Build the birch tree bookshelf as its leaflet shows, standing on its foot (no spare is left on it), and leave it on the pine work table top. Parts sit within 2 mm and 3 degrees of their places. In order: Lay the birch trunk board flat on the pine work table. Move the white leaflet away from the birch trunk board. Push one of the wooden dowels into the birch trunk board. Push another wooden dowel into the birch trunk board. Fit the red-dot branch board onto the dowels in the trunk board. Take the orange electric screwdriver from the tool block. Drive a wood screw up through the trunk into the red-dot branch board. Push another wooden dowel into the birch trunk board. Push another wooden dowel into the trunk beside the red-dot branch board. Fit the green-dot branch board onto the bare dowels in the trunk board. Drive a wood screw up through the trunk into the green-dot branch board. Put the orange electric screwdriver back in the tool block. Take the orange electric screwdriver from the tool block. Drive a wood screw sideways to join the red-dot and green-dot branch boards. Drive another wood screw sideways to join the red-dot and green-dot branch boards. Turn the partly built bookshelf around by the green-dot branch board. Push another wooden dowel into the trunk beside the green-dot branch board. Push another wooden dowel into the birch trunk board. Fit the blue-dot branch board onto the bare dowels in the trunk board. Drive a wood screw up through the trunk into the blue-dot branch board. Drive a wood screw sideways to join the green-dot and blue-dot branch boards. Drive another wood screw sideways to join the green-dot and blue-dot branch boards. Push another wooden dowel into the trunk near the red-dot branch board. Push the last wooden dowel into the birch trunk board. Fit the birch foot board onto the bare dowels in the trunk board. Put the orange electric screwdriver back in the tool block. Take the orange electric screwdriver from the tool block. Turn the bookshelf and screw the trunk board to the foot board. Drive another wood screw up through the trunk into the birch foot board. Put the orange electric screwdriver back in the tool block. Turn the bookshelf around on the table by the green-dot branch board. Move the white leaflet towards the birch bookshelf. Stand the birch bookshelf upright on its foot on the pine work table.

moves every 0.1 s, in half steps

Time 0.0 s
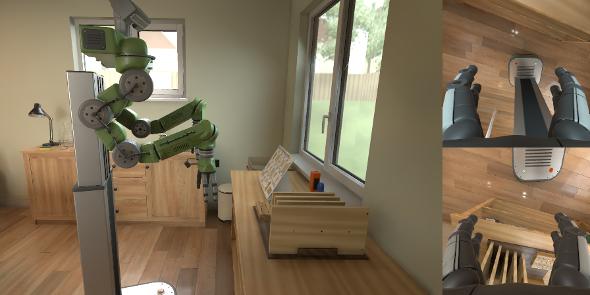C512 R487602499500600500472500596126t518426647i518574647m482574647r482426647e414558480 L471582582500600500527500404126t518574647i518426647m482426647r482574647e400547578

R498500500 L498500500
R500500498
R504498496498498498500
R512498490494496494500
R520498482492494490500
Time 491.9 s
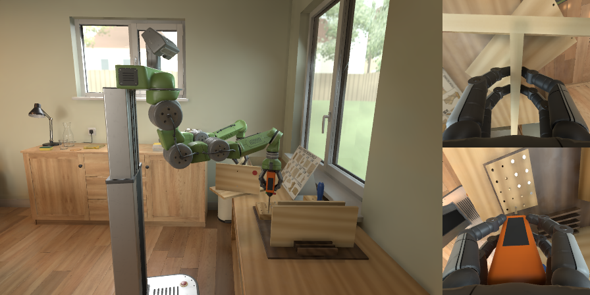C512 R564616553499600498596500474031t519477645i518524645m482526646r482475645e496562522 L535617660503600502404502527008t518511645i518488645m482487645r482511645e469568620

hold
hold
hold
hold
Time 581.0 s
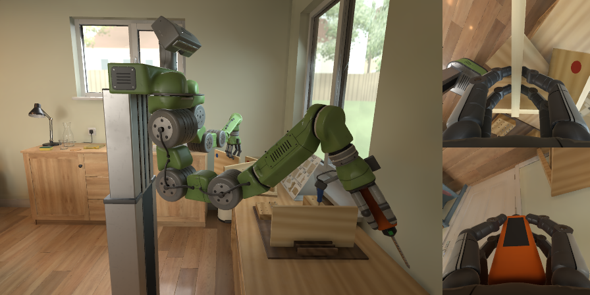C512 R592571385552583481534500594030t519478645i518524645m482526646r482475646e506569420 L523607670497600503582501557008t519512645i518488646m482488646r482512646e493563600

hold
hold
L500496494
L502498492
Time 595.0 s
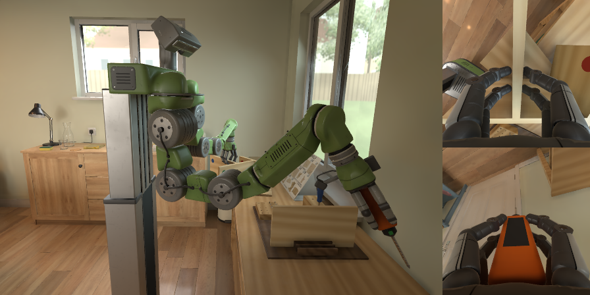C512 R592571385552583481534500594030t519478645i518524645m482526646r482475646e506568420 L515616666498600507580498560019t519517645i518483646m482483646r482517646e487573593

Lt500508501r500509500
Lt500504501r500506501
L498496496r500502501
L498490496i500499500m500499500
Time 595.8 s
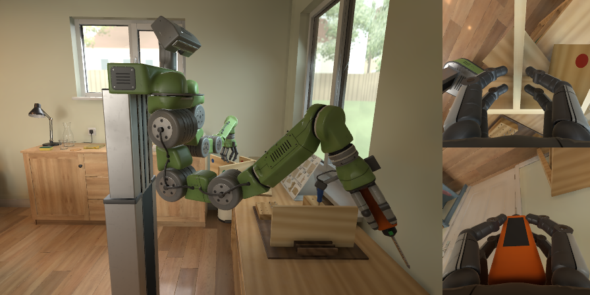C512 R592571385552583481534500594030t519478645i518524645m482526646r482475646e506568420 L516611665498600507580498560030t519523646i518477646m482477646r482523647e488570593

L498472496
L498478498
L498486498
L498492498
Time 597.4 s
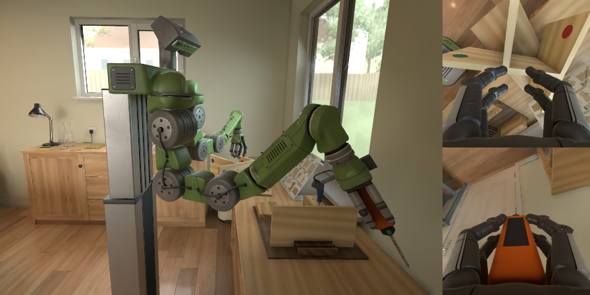C512 R590570384554582481534500594030t519478645i518524645m482526646r482475646e504569420 L534599651511599510567485572030t519523646i518477647m482477646r482523647e490567585

L576470436498476478500
L578472436496476476500
L578474436496476476500
L576474438494476478500
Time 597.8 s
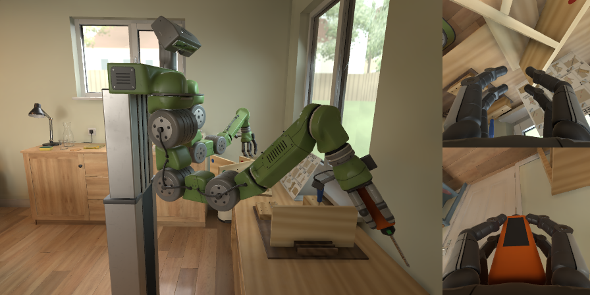C512 R590570384554582481534500594030t519478645i518524645m482526646r482475646e504569420 L551594638526596511550477583030t519523646i518477647m482477646r482523647e493567577

L576474438494478476500
L578474438494478476500
L576474436492476476500
L574470434490476474500
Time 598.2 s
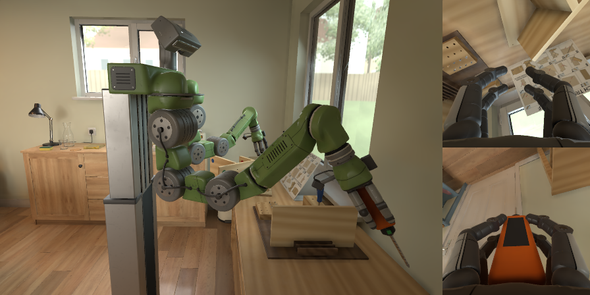C512 R590570384554582481534500594030t519478645i518524645m482526646r482475646e504569420 L568588625539591513530474592030t519523646i518477647m482477646r482523647e495568570

L570468432490476474500
L566468430490478474500
L564466426488478474500
L560466422486478474500
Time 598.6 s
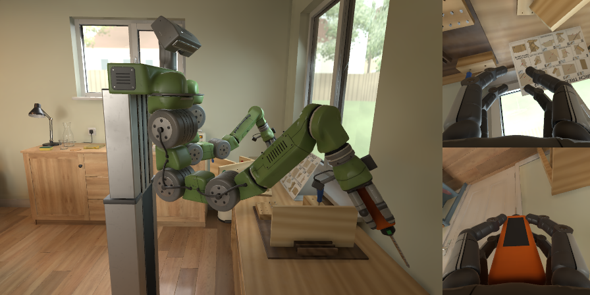C512 R590570384554582481534500594030t519478645i518524645m482526646r482475646e504569420 L583581610553584514509478597030t519523646i518477647m482477646r482523647e497570563

L554464420486478472500
L548464418486480472500
R496496500 L544468414486480474500
L540468412484482474500
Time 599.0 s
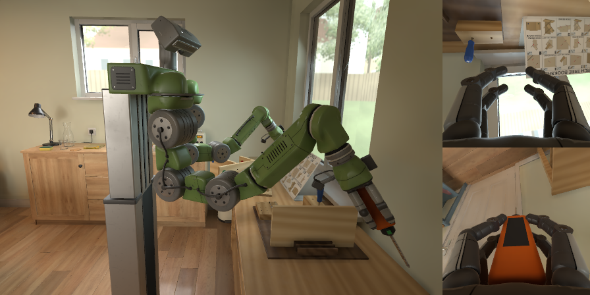C512 R590570384554582481534500594030t519478645i518524645m482526646r482475646e504569420 L594574592566574516491487599030t519523646i518477647m482477646r482523647e497572555

L534470414484484476500
L526474424486486478500
L518480442488490484500
L510488462492494488500
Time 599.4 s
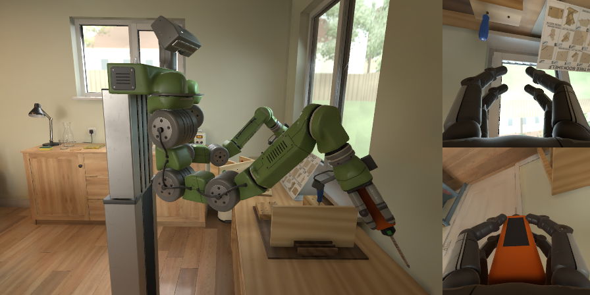C512 R590570384554582481534500594030t519478645i518524645m482526646r482475646e504569420 L600568577574565516480499598030t519523646i518477647m482477646r482523647e496575549

L504494482496496494500
hold
hold
hold
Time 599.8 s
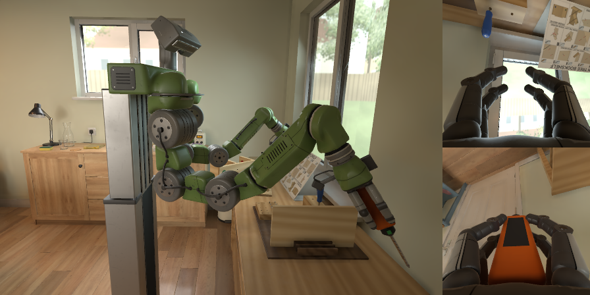C512 R590570384554582481534500594030t519478645i518524645m482526646r482475646e504569420 L601568576575564516479500598030t519523646i518477647m482477646r482523647e496575547

hold
hold
L496498504
hold
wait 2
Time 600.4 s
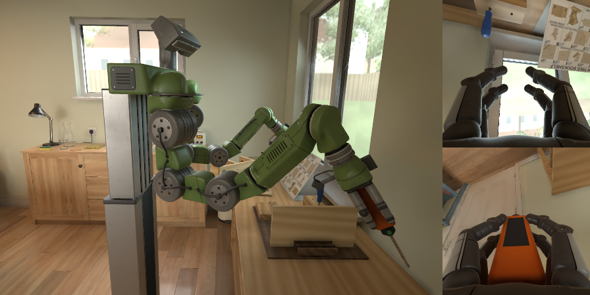C512 R590570384554582481534500594030t519478645i518524645m482526646r482475646e504569420 L601568576575564516479500598030t519523646i518477647m482477646r482523647e496575548

B499503501
B497511506
Rm501450470 B494522512
B490534519
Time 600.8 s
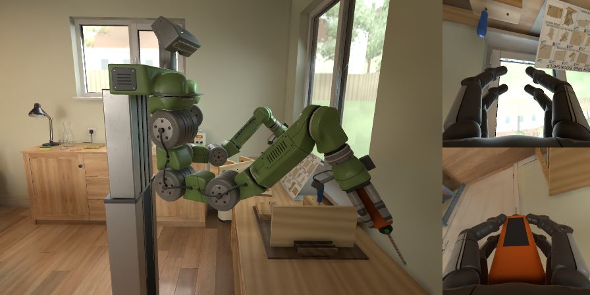C512 R591571389554582482533499595030t519477645i518524645m482526646r482475646e504569426 L598568581574564518477499597030t519523646i518477647m482477646r482523647e493575553

B487545524
B484554529
B482559532
B481562534
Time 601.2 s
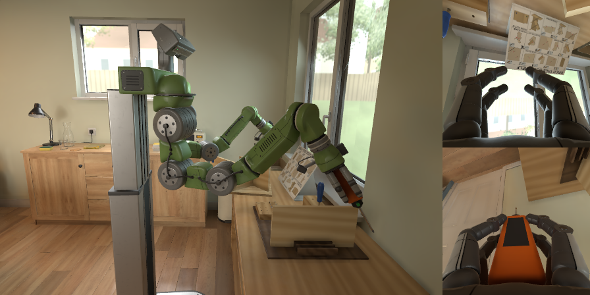C512 R591570425555582486525500597030t519478645i518524645m482526646r482475646e502569452 L583569617573564523469500595030t519523646i518477647m482477646r482523647e481575578

B481563535
B481562534
B482558532
B485552528
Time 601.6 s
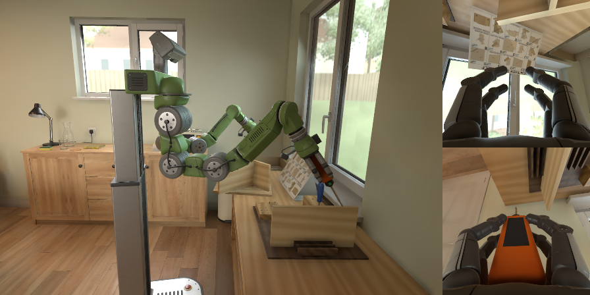C512 R588570465556582492515500599030t519478645i518524645m482526646r482475646e497569483 L561568656570564530460500592030t519523646i518477647m482477646r482523647e464575607

B487543524
B490533518
L502496490 B494522512
B498510505
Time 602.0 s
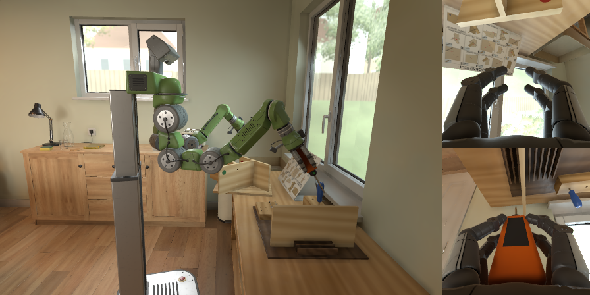C512 R585569489557582494510500600030t519478645i518524645m482526646r482475646e493569501 L547568678569564534455501589030t519523646i518477647m482477646r482523647e453575623

hold
hold
hold
hold
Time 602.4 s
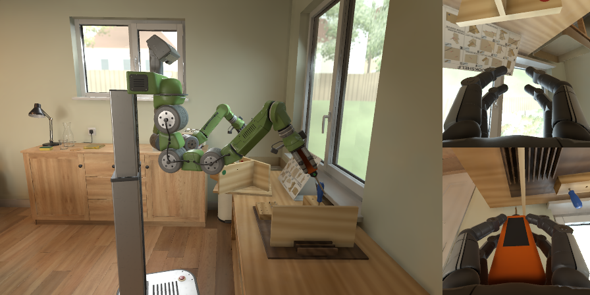C512 R586570488557582495509499600030t519477645i518524645m482526646r482475646e493569502 L548568677568564534455500589030t519523646i518477647m482477646r482523647e452575623

hold
hold
hold
hold
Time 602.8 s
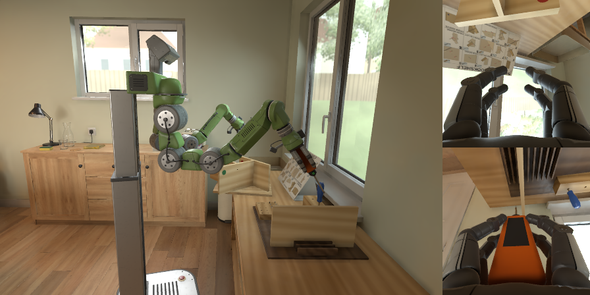C512 R585570489557582495509500600030t519477645i518524645m482526646r482475646e493569502 L547568678568564534455500589030t519523646i518477647m482477646r482523647e452575623

hold
hold
R492500526500498506500
R490506556498494514500
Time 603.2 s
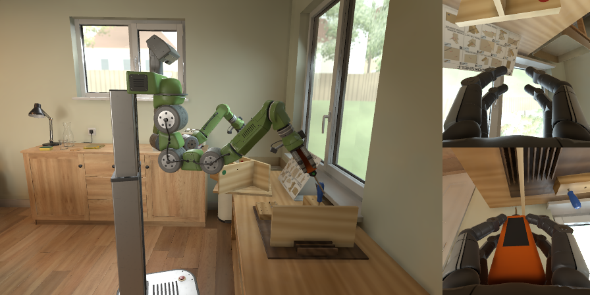C512 R585570490555583495509500600030t519477645i518524645m482526646r482475646e493569503 L547568677568564534455500589030t519523646i518477647m482477646r482523647e452575623

R490516580496492520500
R492526590498492522500
R492536594498490522500
R492542594498490522500
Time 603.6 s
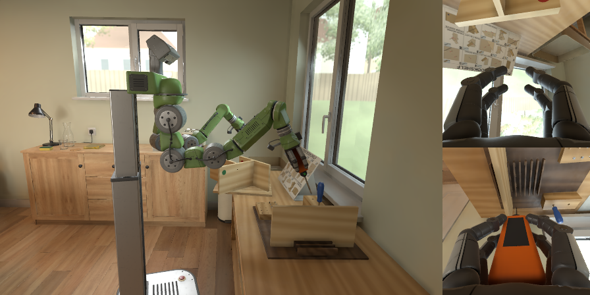C512 R583576508543590496503503600030t519478645i518524645m482526646r482475646e494566510 L547568677568564534455500589030t519523646i518477647m482477646r482523647e452575623

R490544594500492520500
R488544592500492520500
R484542592500490520500
R482540594502490520500
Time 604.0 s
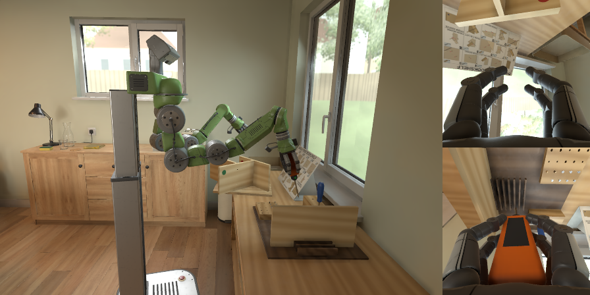C512 R581587528529596497496504600030t519478645i518524645m482526646r482475646e496564518 L547568677568564534455500589030t519523646i518477647m482477646r482523647e452575623

R478538594502490520500
R476538594502490520500
R474540594502492518500e512496538
R474542590502492516500e512500538
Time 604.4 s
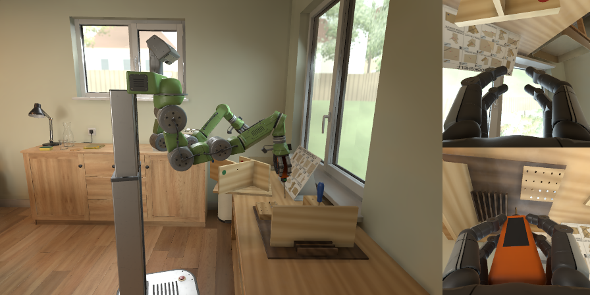C512 R576596548514599499489502599030t519478645i518524645m482526646r482475646e498562526 L547568677568564534455500589030t519523646i518477647m482477646r482523647e452575623

R474544586502492514500e510502538
R476542578502494514500e510502534
R480542560502496510500
R488536542502496506500
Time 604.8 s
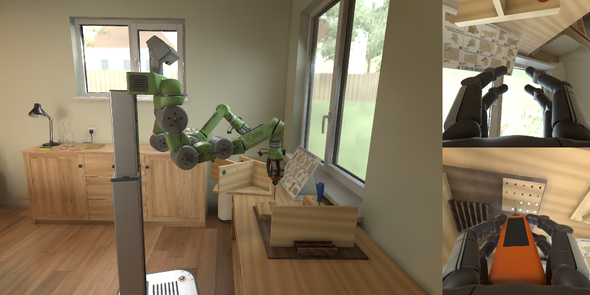C512 R571606565504600500484501599030t519478645i518524645m482526646r482475646e500562533 L547568678568564534455500589030t519523646i518477647m482477646r482523647e452575623

R494530520
R496524506
R496516500502500500500
R496508498
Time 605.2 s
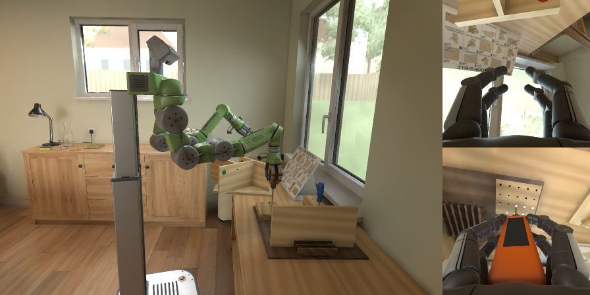C512 R570612568503600501483500599030t519478645i518524645m482526646r482475646e500565534 L547568678568564534455500589030t519523646i518477647m482477646r482523647e452575623

R498502496
hold
hold
hold
R498498500
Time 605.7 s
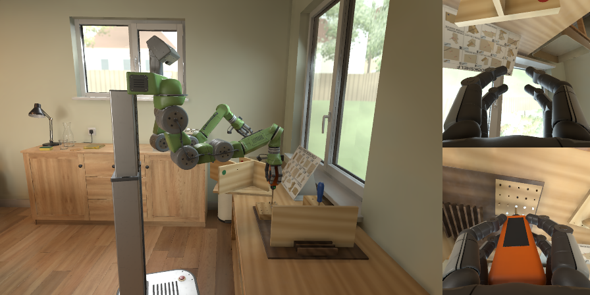C512 R570613568503600501483500599030t519478645i518524645m482526646r482475646e500565534 L547568678568564534455500589030t519523646i518477647m482477646r482523647e452575623

R498502500
R500504500
R500504500
R500502500
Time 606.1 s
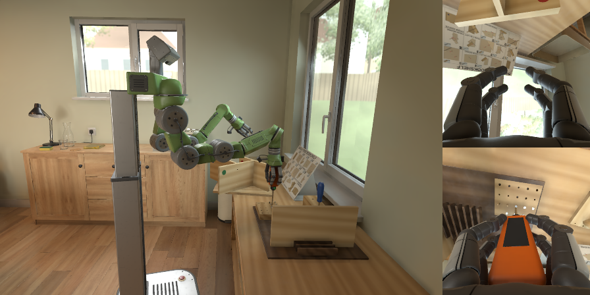C512 R570614568503600501483500599030t519478645i518524645m482526646r482475646e500566534 L547568678568564534455500589030t519523646i518477647m482477646r482523647e452575623

hold
hold
hold
R498500498
R498502498
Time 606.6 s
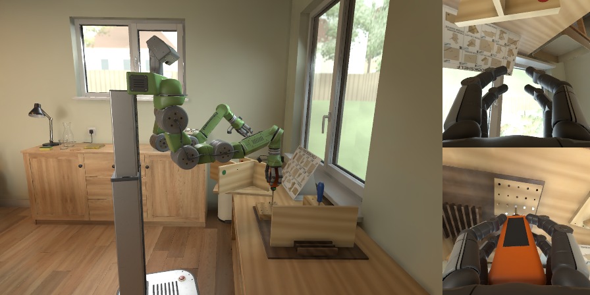C512 R570615568503600501483500599030t519478645i518524645m482526646r482475646e500566534 L547568678568564534455500589030t519523646i518477647m482477646r482523647e452575623

R498502498
R498502498
R498504498
R496506498
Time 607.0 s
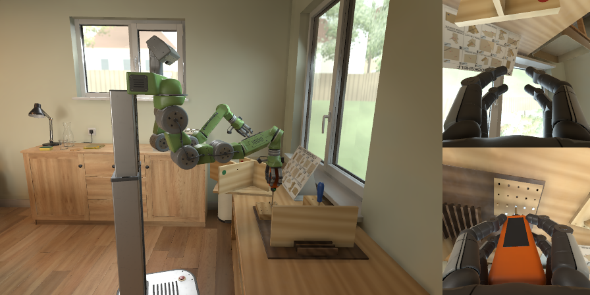C512 R571616568503600501483500599030t519478645i518524645m482526646r482475646e500567534 L547568678568564534455500589030t519523646i518477647m482477646r482523647e452575623

R496508498
R498506498
R498508498
hold
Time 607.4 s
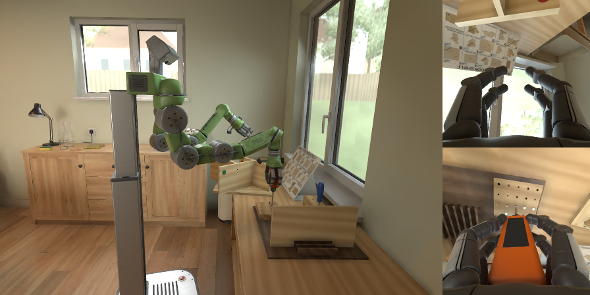C512 R571616568503600501483500599030t519478645i518524645m482526646r482475646e500567534 L547568678568564534455500589030t519523646i518477647m482477646r482523647e453575623

hold
hold
R498508498
hold
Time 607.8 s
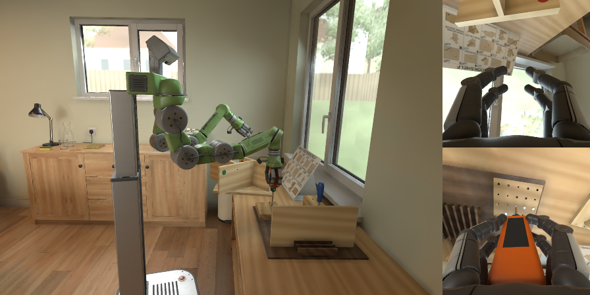C512 R571616568503600501483500599030t519478645i518524645m482526646r482475646e500567534 L547568678568564534455500589030t519523646i518477647m482477646r482523647e453575623

hold
hold
R496506498
R496502498
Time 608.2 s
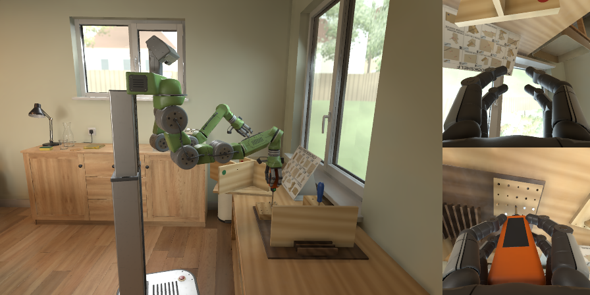C512 R570616568503600501483500599030t519478645i518524645m482526646r482475646e500567534 L547568678568564534455500589030t519523646i518477647m482477646r482523647e453575623

R498498498
R498492498
R498484498
R498476498
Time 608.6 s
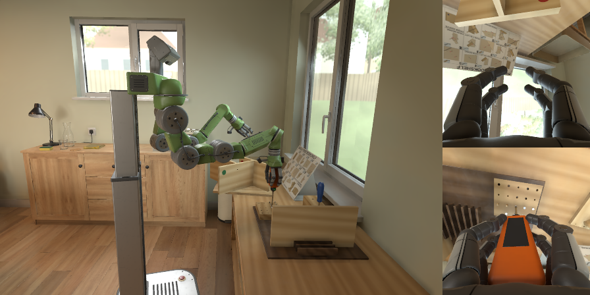C512 R571615568503600501483500599030t519477645i518524645m482526646r482475646e500567534 L547568678568564534455500589030t519523646i518477647m482477646r482523647e453575623

R498472498
R498470498
R498466498
R498464498
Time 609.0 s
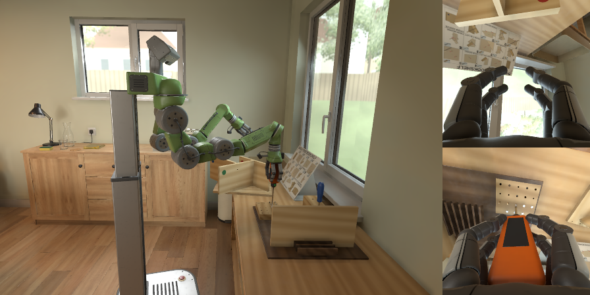C512 R570610568503600501483500599030t519477645i518524645m482526646r482475646e500563534 L547568678568564534455500589030t519523646i518477647m482477646r482523647e452575623

R498464500
R498466500
R498472498
R498480498
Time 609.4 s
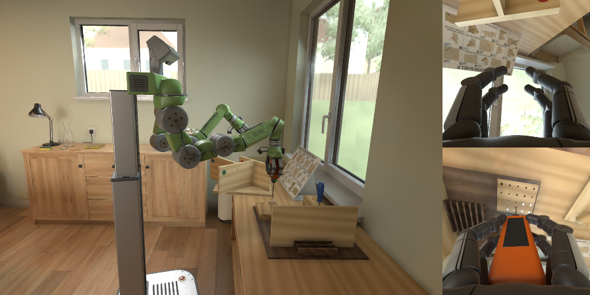C512 R571603568503600501483500599030t519477645i518524645m482526646r482475646e501559535 L547568678568564534455500589030t519523646i518477647m482477646r482523647e452575623

R498488498
hold
hold
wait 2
R498496484492500494500 L504484482492496498500
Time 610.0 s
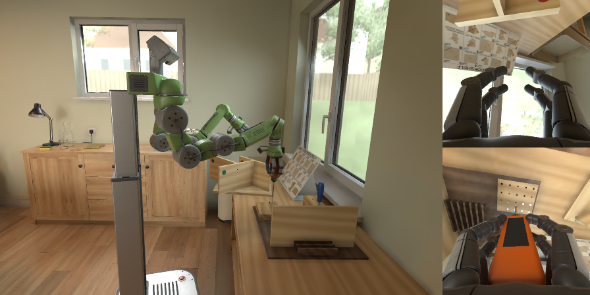C512 R571602568503600501483500599030t519477645i518524645m482526646r482475646e501559535 L547568678568564534455500589030t519523646i518477647m482477646r482523647e452575623

R502494470482498490500 L514470464482494496500
R504492458474498486500 L520456448472492496500e528466502
R506492450468498484500e494506504 L524450438468490496500e542470506
R508490448466496484500 L526444432466488496500e544466504
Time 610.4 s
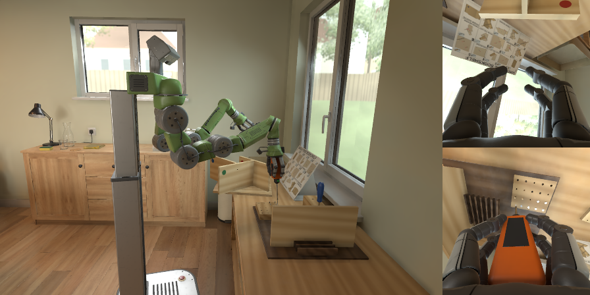C512 R572601560512598484483518597030t519477645i518524645m482526646r482475646e498561535 L551561668569568527450517585030t519523646i518477647m482477646r482523647e458570624

R508488448464496484500 L526444430464486496500e542462500
R508484450464496482500e492514506 L524444428464486496500e540460498
R508482450464496484500 L520444426464488496500e540460496
R508478452464494484500 L518444424464488498500e540458494
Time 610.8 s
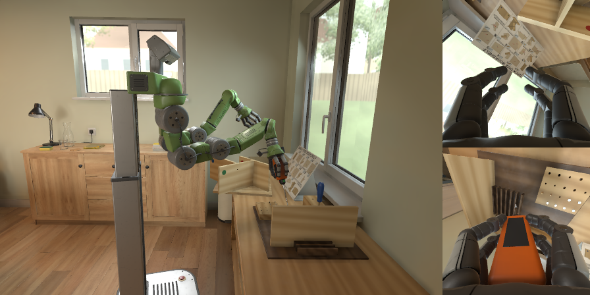C512 R575598549524589461484544588030t519478645i518524645m482526646r482475646e495564536 L557549653569571516443539572030t519523646i518477647m482477646r482523647e466562623

R506478452462494486500 L516444424464486500500e536454490
R506474456462496486500 L516444422464486502500e534452488
R504472458464496486500 L514444422464486502500e530450486
R502472460464494486500 L512446420464486502500
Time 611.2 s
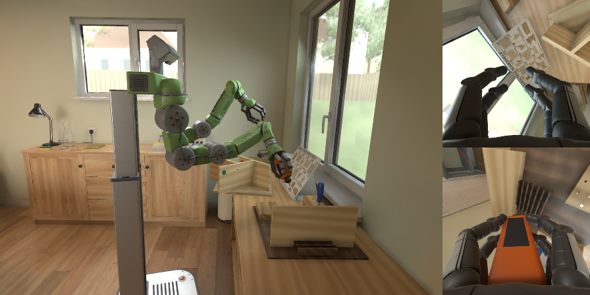C512 R577593539534573440486567573030t519478645i518524645m482526646r482475646e493570537 L561538636567574504436555553030t519523646i518477647m482477646r482523647e473552620

R500470464462494488500 L510442420464486502500e524450480
R498468466462496488500 L506444420466486504500
R498464470462496488500 L506444422466484506500
R496460472462496490500 L506444422464484506500e522448480
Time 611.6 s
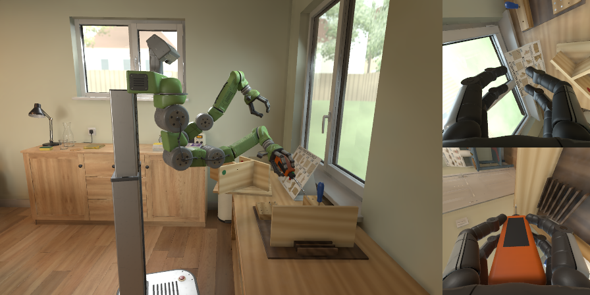C512 R578587532541554426490583555030t519478645i518524645m482526646r482475646e489574537 L563528621565576494430563534030t519523646i518477647m482477646r482523647e476540615

R492458476462496490500 L504442422464486506500
R488456480462496490500 L502442424466486508500
R486452482462498490500 L500440426466484510500
R484448486462498490500 L500438430466484510500
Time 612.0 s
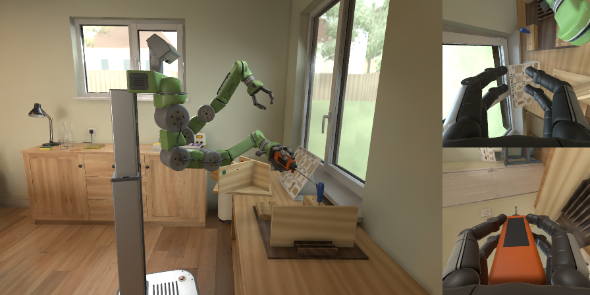C512 R577577526546526415496596527030t519478645i518524645m482526646r482475646e486577536 L565515603561576481423563506030t519523646i518477647m482477646r482523647e479527611

R482448490462498490500 L498438430468486510500
R478444494462500492500 L496436434468486510500
R476442498460500492500 L494434438468484512500
R472440502460500492500 L492434440468484514500
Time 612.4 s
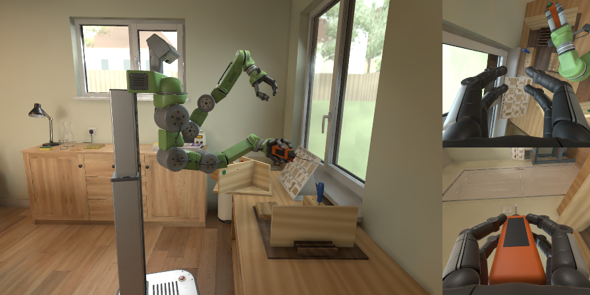C512 R574566525548502412501600503030t519478645i518524645m482526646r482475646e482580534 L565503590558576471419557486030t519523646i518477647m482477646r482523647e480513607

R468440504462500492500 L490432444468484514500
R466438508462502492500 L488430446468486514500
R464438512462502490500 L486428448468486514500
R462440516462504490500 L486426450470486516500
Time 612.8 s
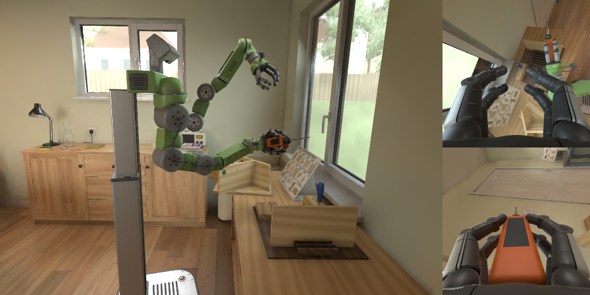C512 R566551527547472416507596472030t519478645i518524645m482526646r482475646e477581532 L563487577553574458416539462030t519523646i518477646m482477646r482523647e480499604

R460442520462504492500 L484426452470486518500
R456444524460504492500e486540492 L482424456470486518500e544466490
R454444526462506492500e484544490 L480424458472486518500e538466490
R452448530462506490500 L480428462474486518500
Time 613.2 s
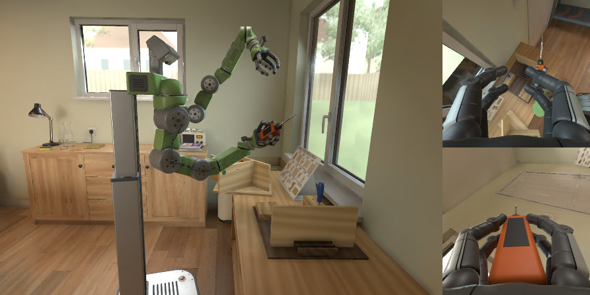C512 R558539532542447426511584446030t519478645i518524645m482526646r482475646e473587530 L561472567547572448417517448030t519523646i518477647m482477646r482523647e486489602

R452448532462506490500 L478430464474488518500
R448458536462508490500i500450466m500449469 L480448474480492512500
R446460540462510488500 L486464484488494506500
R448468544462508488500 L492484492494496504500
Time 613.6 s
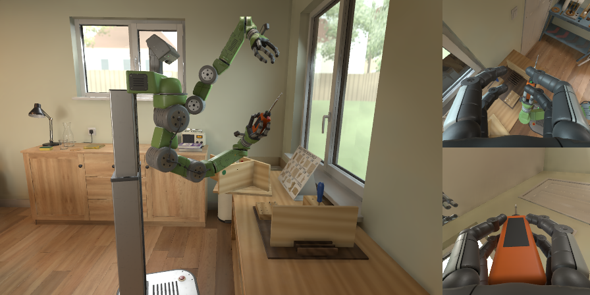C512 R547529540534426441513565425030t519478645i518524645m482526646r482475646e468588526 L557460560544569442419501441030t519523646i518477647m482477646r482523647e483478601

R448472544464510490500 L498494498
R448478546464510490500
R446484548464510488500
R444490552464512486500 Le526524500
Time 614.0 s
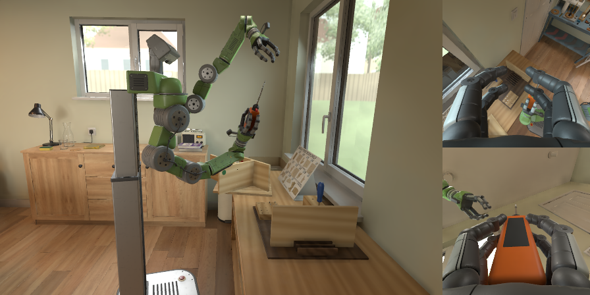C512 R536525550524411461511543410030t519478645i518524645m482526646r482475646e464588523 L558460560543569441420500440030t519523646i518477647m482477646r482523647e483477601

R442494552464512486500 Le526524500
R444502552466512484500
R444508552466512484500
R446512552468512486500
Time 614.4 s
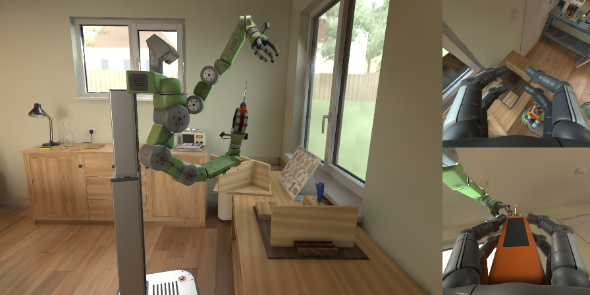C512 R524525562512402483506518402030t519478645i518524645m482526646r482475646e460589520 L557460560543568441420500440030t519523646i518477647m482477646r482523647e485479600

R450512548470512486500
R462508536478508488500
R476506522486506492500
R488502510
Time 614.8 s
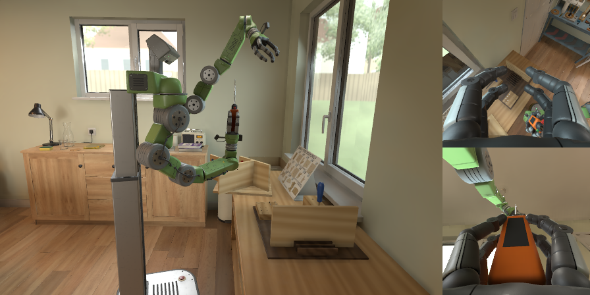C512 R516527570504400498500502400030t519478645i518523645m482526646r482475646e458589518 L557460560543568441420500440030t519523646i518477647m482477646r482523647e485479600

hold
hold
R496496500498500498500
R496496500
